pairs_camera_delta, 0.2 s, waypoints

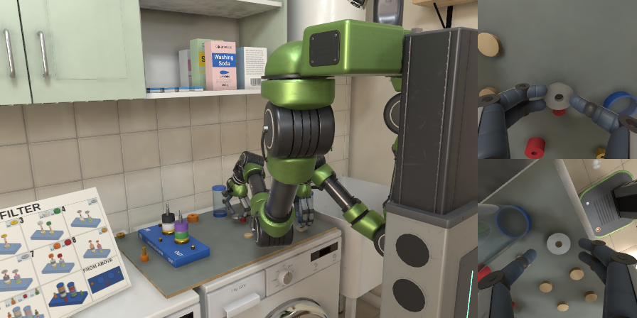R 230 215 1294, 3 98 21, 22 20 -95, 64, tips 0 -41 145, 12 40 147, -12 40 147. L -5 223 1370, 2 98 21, -74 -13 66, 30, tips 0 25 129, 12 -22 130, -12 -22 131. Base. Camera 546, -3 -98 -21

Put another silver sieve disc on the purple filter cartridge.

R: position x=+0 y=+0 z=+0 rotation rx=+0.0 ry=+0.0 rz=-0.1 grip=+1 thumb thumb_x=+0 thumb_y=+0 thumb_z=+0 index index_x=+0 index_y=+0 index_z=+0 middle middle_x=+0 middle_y=+0 middle_z=-1 | L: position x=-2 y=-2 z=-4 rotation rx=+0.0 ry=-0.2 rz=+0.0 grip=-14 thumb thumb_x=+0 thumb_y=-3 thumb_z=-1 index index_x=+0 index_y=+2 index_z=-1 middle middle_x=+0 middle_y=+2 middle_z=+0 | base forward=+0 left=+0 turn_left=+0.0
